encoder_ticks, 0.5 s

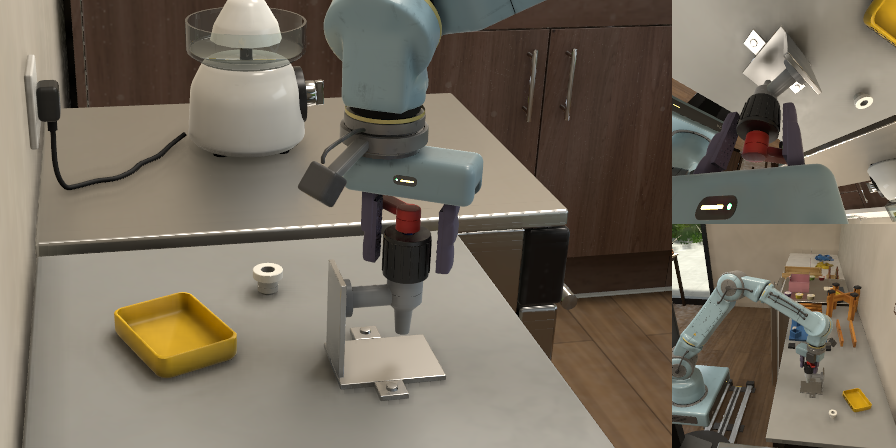R joints -12 32 -21 86 -9 76 87, 605 -18 105, 0 0 -100, 86 -51 0, 50. Torso joints 417. Camera 820 789 495, -20 -89 -41, -98 20 3
1912,2410,1804,3030,1949,2911,3043,50,417

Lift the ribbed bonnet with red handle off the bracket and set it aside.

1785,2416,1593,3090,2065,2910,3659,50,417
